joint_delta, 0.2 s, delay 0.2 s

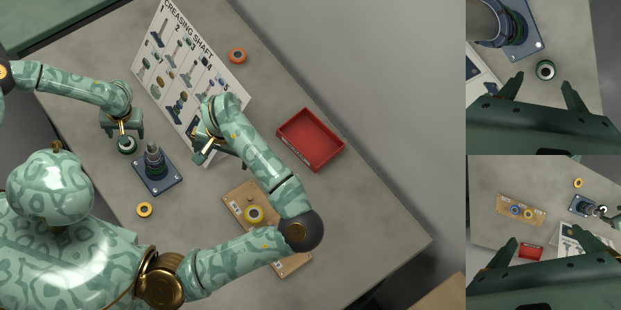R joints 142 52 -104 113 -101 123 -163, 395 -240 361, 0 0 -100, 0 100 0, 110. L joints 112 19 -120 97 121 -75 112, 483 82 96, 1 0 -100, -32 95 0, 76. Torso joints 310. Base. Camera -235 -474 1760, 41 14 -90, 35 -94 2

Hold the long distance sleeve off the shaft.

R500501500500500500500500 L611463551502656410536471 B500500500
